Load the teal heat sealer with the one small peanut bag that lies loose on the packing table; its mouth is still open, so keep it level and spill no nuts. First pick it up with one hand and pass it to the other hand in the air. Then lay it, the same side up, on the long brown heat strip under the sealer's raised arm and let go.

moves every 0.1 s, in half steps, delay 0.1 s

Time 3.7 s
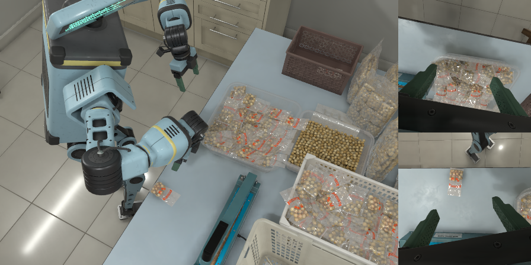C558 R481795409475597508528500596087e440717357 L489791489519597487554500584088e465736572

R449612496505526511497 L469608454491544489496
R447612499504522508500 L465608453490538490500
R448610500504520508500 L463606452490534493497
R450610501504520508500 L465604453490530493500
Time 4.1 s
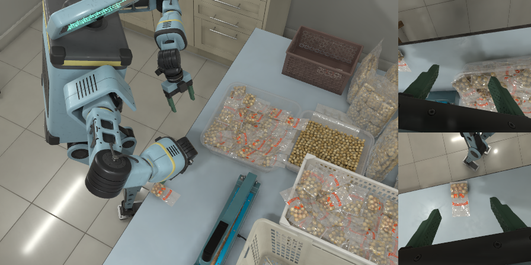C558 R470820408469594516546500589084e442720356 L482815479521594474579500562081e466751570

R453604501503518507496 L470598456490528493500
R463580500504514505500 L474578467491524496500
R474554501502510504500 L482552477494516498500
R487528501 L491526489
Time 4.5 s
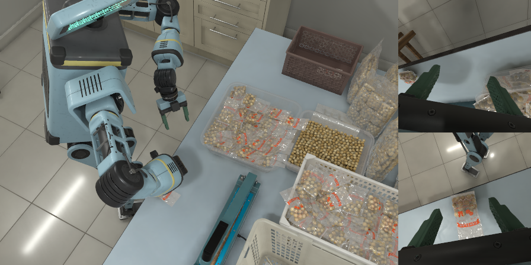C558 R461840408467592523557500582080e448732354 L476834470518592464589500545081e465765566

R496508499500502500500 L498510496498502499500
hold
hold
R482508512498498496475
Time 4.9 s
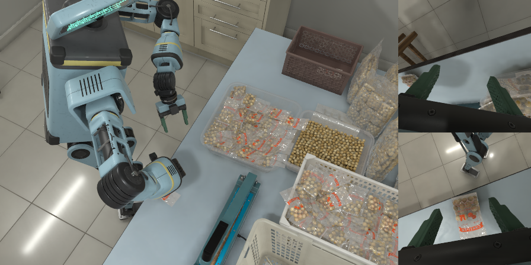C558 R460842408467591523558500581080e449734354 L475837469518591463590500543081e465768565

R465520522496496492460 L500498500
R455528529493496490460
R457532529491498489465
R472538522492500487500
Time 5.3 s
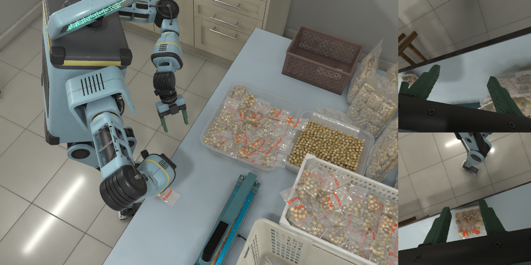C558 R453847413472594518556500583040e450737354 L475836469518591463590500543081e465768565

R489542509492500487500
R501536498493498490500
R511526491494498491500
R517514487497496493500
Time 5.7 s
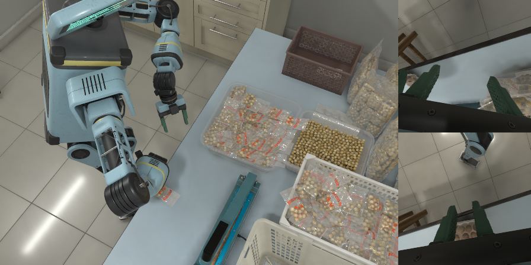C558 R451855414480597513556500583027e451747354 L475836469518591463590500543081e465768565

R520504482498490496500
R518500478498474499500
R515500476498458499500
R513502472500450497500
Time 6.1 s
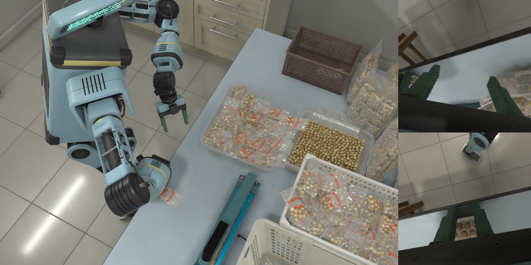C558 R455857410481598508540500592027e451747354 L475836469518591463590500543081e465768565

R514500473501448498500
R519500477501448498500
R523500477500448497500
R527502480500448497500
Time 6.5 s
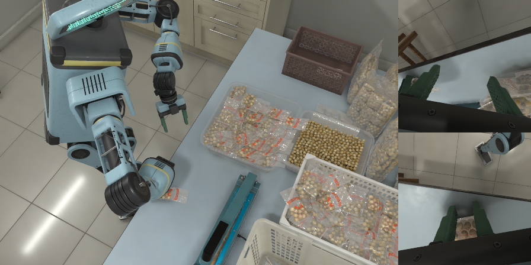C558 R458857405481598501506500600027e451746354 L475836469518591463590500543081e465768565

R527502483500448500500
R529500487500448500500
R534500490501448498500
R536500494502448497500
